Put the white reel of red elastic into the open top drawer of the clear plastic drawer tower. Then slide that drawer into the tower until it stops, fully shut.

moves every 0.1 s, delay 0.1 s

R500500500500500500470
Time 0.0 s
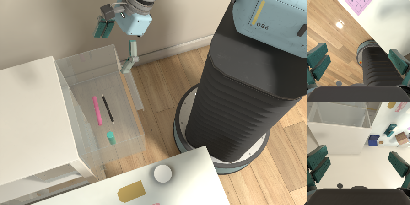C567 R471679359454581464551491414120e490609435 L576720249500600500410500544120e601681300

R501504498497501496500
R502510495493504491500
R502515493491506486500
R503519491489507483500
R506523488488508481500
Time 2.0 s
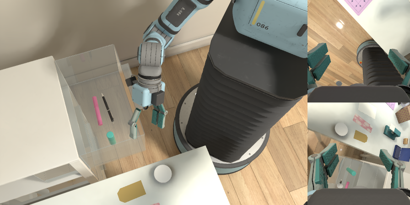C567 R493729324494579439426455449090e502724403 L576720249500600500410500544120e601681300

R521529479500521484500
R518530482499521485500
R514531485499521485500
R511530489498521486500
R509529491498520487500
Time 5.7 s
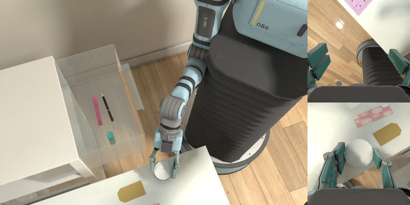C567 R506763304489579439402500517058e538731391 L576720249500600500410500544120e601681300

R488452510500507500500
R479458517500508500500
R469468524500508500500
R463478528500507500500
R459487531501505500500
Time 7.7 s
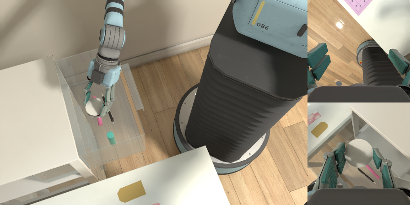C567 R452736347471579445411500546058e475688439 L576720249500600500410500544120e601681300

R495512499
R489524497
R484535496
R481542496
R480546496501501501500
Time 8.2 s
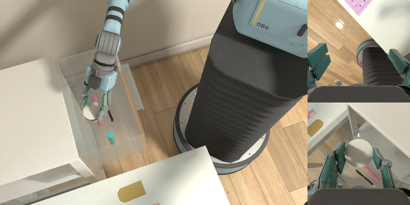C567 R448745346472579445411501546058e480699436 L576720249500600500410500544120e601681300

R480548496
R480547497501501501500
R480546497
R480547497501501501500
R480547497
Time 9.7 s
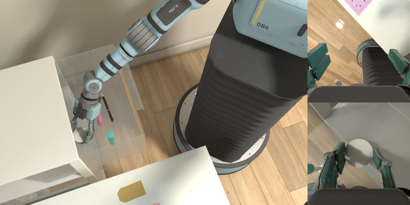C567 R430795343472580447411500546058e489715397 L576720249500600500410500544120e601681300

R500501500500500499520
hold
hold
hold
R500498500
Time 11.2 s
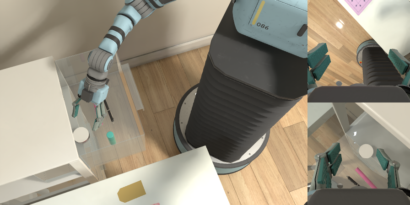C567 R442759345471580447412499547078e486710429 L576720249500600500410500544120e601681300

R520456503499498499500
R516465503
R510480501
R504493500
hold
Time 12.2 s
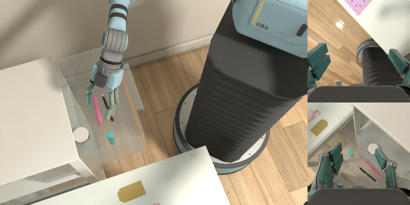C567 R456738346471580447412500548064e479697436 L576720249500600500410500544120e601681300

R556499493503505498460
R558503493503505498474
R558509496503506498500
R556516500504506497500
R547525507503507497500
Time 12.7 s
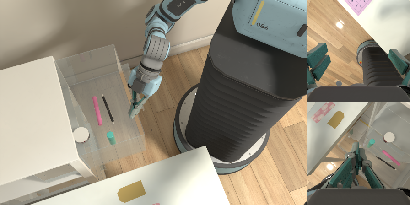C567 R485739343469582453417500556000e508728418 L576720249500600500410500544120e601681300

R537532514502507498500
R522539523501508500500
R508543530500508501500
R494542534498508502500
R483539537497508503500
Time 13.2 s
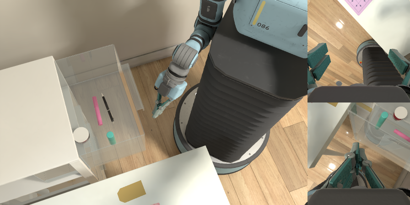C567 R501756351465584459425500566000e546732423 L576720249500600500410500544120e601681300

R474531535496507503500
R470523530497506503500
R472514518498504503500
R478505507499502502500
R484501500
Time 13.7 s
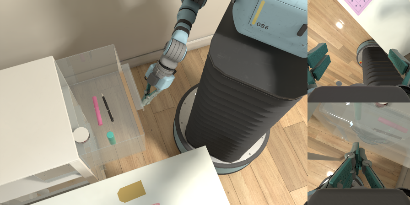C567 R489771366456580459432501574000e532724447 L576720249500600500410500544120e601681300

R487500497
R488499496500502501500
R486499495500503501500
R482500492500504501500
R477500490499506501500
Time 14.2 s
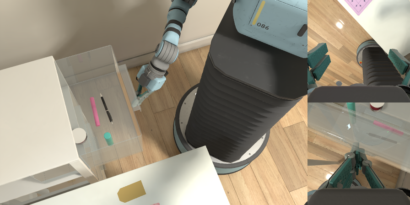C567 R481771365454580460434500575000e524724446 L576720249500600500410500544120e601681300

R470500487499507501500
R465500486499508501500
R461500484499509502500
R459500483499510502500
R459500483499510502500
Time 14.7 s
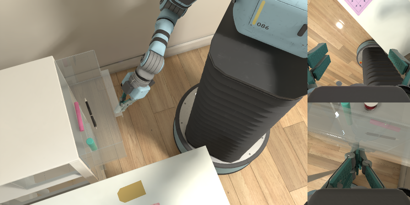C567 R465772358449579466445500583000e514726435 L576720249500600500410500544120e601681300

R459499483499510502500
R461499484499510502500
R464499486499509502500
R469499487499507502500
R476499490499506502500
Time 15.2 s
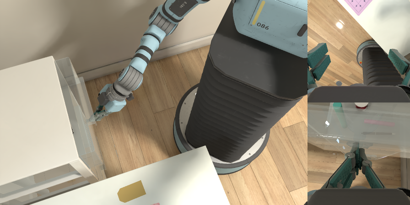C567 R444772350442577474460500592000e505726418 L576720249500600500410500544120e601681300

R481500492499505502500
R485500494499504502500
R490500496
R493499497
R494499498
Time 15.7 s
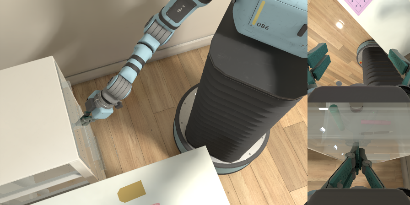C567 R435772346438576479468500595000e502725410 L576720249500600500410500544120e601681300

R495499498
hold
R496500499
hold
hold
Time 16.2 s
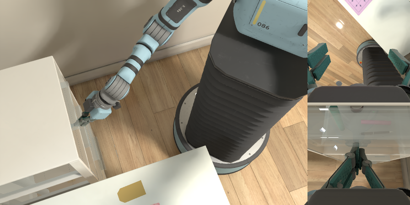C567 R434772346438576478467500595000e501724409 L576720249500600500410500544120e601681300

R505498502500500501540
R515497506500500500540 L499500500
R528497510500500500540
R535496513500500500540
R537495513500500500540
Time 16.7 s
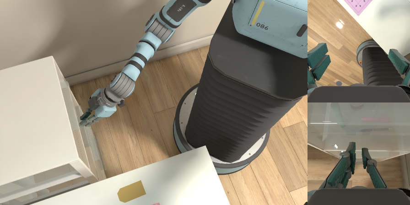C567 R440771348438575478467500594023e504726413 L576720249500600500410500544120e601681300

R535495513501500500540
R528497510501501500540
R520499508500501499540
R511500504500500499528
hold
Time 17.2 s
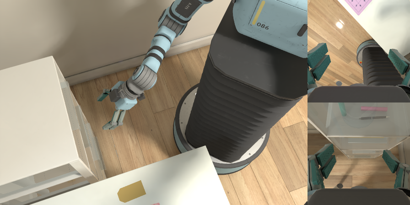C567 R455768353438575478468501595111e514729421 L576720249500600500410500544120e601681300

R501501501
hold
R501500500
hold
hold
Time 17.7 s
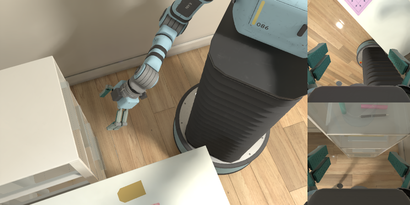C567 R456768354438575478467500594120e515730422 L576720249500600500410500544120e601681300

hold
hold
hold
hold
hold
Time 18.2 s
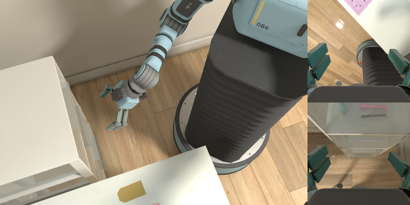C567 R456768354438575478467500594120e515730422 L576720249500600500410500544120e601681300

hold
hold
hold
hold
hold
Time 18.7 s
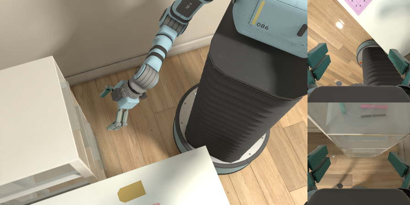C567 R456768354438575478467500594120e515730422 L576720249500600500410500544120e601681300

done
